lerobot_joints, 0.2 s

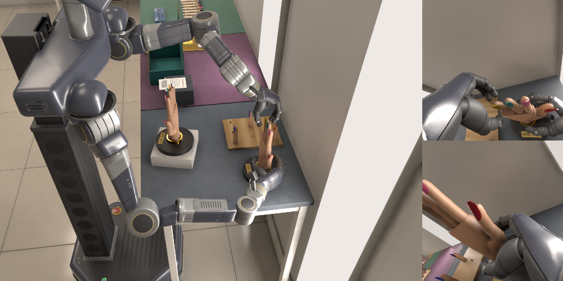R joints 44 35 -60 60 120 -55 -12, 572 -82 79, -13 98 -12, 99 13 0, 55, tips 15 12 124, 24 82 126, 6 82 125, -10 41 66, -21 39 60. L joints -1 97 -88 70 60 -94 96, 569 -45 221, 2 -7 -100, -90 -43 2, 35, tips 15 -22 124, 24 -72 125, 7 -72 125, -10 -40 66, -22 -39 60. Torso joints 552. Base. Camera 370 -1003 1046, 2 73 -69, 100 -2 0
{"right_j1.pos": 44.2, "right_j2.pos": 35.2, "right_j3.pos": -59.9, "right_j4.pos": 60.0, "right_j5.pos": 120.1, "right_j6.pos": -54.5, "right_j7.pos": -11.6, "right_grip.pos": 57, "right_thumb_x.pos": 14.8, "right_thumb_y.pos": 11.7, "right_thumb_z.pos": 124.4, "right_index_x.pos": 23.9, "right_index_y.pos": 81.9, "right_index_z.pos": 125.6, "right_middle_x.pos": 6.2, "right_middle_y.pos": 81.6, "right_middle_z.pos": 125.3, "right_ring_x.pos": -9.6, "right_ring_y.pos": 40.5, "right_ring_z.pos": 65.5, "right_little_x.pos": -21.4, "right_little_y.pos": 39.0, "right_little_z.pos": 59.5, "left_j1.pos": -0.8, "left_j2.pos": 97.5, "left_j3.pos": -88.2, "left_j4.pos": 70.4, "left_j5.pos": 60.1, "left_j6.pos": -94.2, "left_j7.pos": 96.1, "left_grip.pos": 37, "left_thumb_x.pos": 14.9, "left_thumb_y.pos": -21.8, "left_thumb_z.pos": 124.1, "left_index_x.pos": 23.7, "left_index_y.pos": -71.7, "left_index_z.pos": 125.2, "left_middle_x.pos": 6.6, "left_middle_y.pos": -72.1, "left_middle_z.pos": 125.3, "left_ring_x.pos": -10.0, "left_ring_y.pos": -40.1, "left_ring_z.pos": 65.8, "left_little_x.pos": -21.7, "left_little_y.pos": -38.8, "left_little_z.pos": 59.8, "t1.pos": 551.7, "forward.pos": 0.0, "left.pos": 0.0, "turn_left.pos": 0.0}

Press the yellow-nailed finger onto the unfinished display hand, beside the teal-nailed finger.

{"right_j1.pos": 44.2, "right_j2.pos": 35.2, "right_j3.pos": -59.9, "right_j4.pos": 60.0, "right_j5.pos": 120.2, "right_j6.pos": -54.6, "right_j7.pos": -11.6, "right_grip.pos": 57, "right_thumb_x.pos": 14.9, "right_thumb_y.pos": 11.8, "right_thumb_z.pos": 124.4, "right_index_x.pos": 24.7, "right_index_y.pos": 82.2, "right_index_z.pos": 125.7, "right_middle_x.pos": 6.2, "right_middle_y.pos": 81.7, "right_middle_z.pos": 125.3, "right_ring_x.pos": -9.6, "right_ring_y.pos": 40.6, "right_ring_z.pos": 64.8, "right_little_x.pos": -21.0, "right_little_y.pos": 39.5, "right_little_z.pos": 58.8, "left_j1.pos": -0.8, "left_j2.pos": 97.5, "left_j3.pos": -88.3, "left_j4.pos": 70.4, "left_j5.pos": 60.1, "left_j6.pos": -94.2, "left_j7.pos": 96.1, "left_grip.pos": 37, "left_thumb_x.pos": 15.1, "left_thumb_y.pos": -21.9, "left_thumb_z.pos": 124.2, "left_index_x.pos": 23.3, "left_index_y.pos": -71.6, "left_index_z.pos": 124.9, "left_middle_x.pos": 6.6, "left_middle_y.pos": -72.2, "left_middle_z.pos": 125.3, "left_ring_x.pos": -10.0, "left_ring_y.pos": -40.1, "left_ring_z.pos": 65.5, "left_little_x.pos": -21.5, "left_little_y.pos": -38.8, "left_little_z.pos": 59.8, "t1.pos": 551.7, "forward.pos": 0.1, "left.pos": 0.0, "turn_left.pos": 0.0}
